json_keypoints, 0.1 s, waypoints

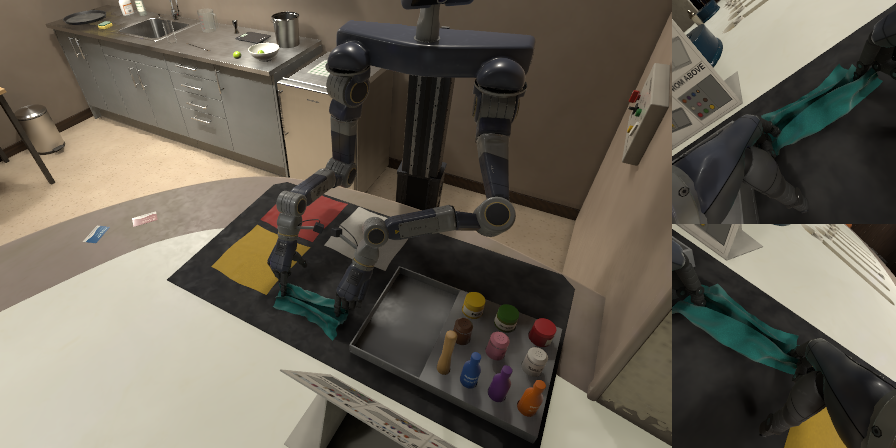R 490 -239 18, -10 13 -99, 98 -13 -12, 72, tips 15 -13 123, 15 105 124, 7 44 74, -10 40 66, -22 39 59. L 509 -59 20, -14 -10 -98, -98 15 12, 67, tips 15 12 123, 16 -96 126, 6 -43 74, -10 -40 66, -22 -39 60. Base. Camera 1193 233 989, -67 -31 -67, -38 92 -4
{"right": {"points": [501.9, -255.0, 136.4, 444.8, -233.0, 23.4, 535.5, -245.2, 12.7], "thumb": [15.3, -12.8, 122.6], "index": [15.0, 105.2, 123.8], "middle": [6.6, 43.6, 74.3], "ring": [-10.0, 40.3, 65.8], "little": [-21.5, 39.0, 59.4]}, "left": {"points": [526.1, -46.0, 138.1, 466.6, -51.9, 25.3, 551.7, -65.2, 14.5], "thumb": [15.3, 12.3, 123.0], "index": [15.6, -95.8, 125.9], "middle": [6.4, -43.1, 74.4], "ring": [-9.8, -40.1, 65.7], "little": [-21.6, -38.8, 59.6]}, "base": [0.0, 0.0, 0.000]}

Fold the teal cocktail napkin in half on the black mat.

{"right": {"points": [503.9, -254.6, 132.6, 445.7, -232.5, 20.4, 535.0, -244.4, 8.5], "thumb": [15.0, -13.4, 122.3], "index": [15.2, 101.5, 124.9], "middle": [6.6, 43.6, 73.4], "ring": [-10.0, 41.2, 65.5], "little": [-20.8, 39.1, 58.9]}, "left": {"points": [526.4, -45.6, 135.3, 467.1, -51.9, 22.9, 550.0, -65.0, 11.8], "thumb": [14.9, 12.4, 123.1], "index": [15.2, -91.5, 126.9], "middle": [6.1, -43.2, 73.8], "ring": [-9.9, -41.0, 65.6], "little": [-21.3, -38.7, 59.5]}, "base": [0.0, 0.1, 0.000]}
